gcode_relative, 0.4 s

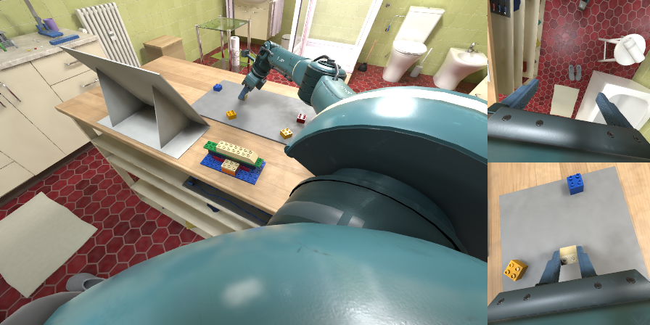R 581 -611 46, 50 14 -86, 27 -96 0, 31. L 611 238 317, 0 0 -100, -25 97 0, 110. Base. Head -48 49. Camera 81 -58 462, 44 -48 -76, -74 -67 0

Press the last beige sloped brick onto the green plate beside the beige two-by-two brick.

T1 G91 G1 X-26.8 Y33.0 Z57.4 A0.3 B0.0 C0.2 S0.3
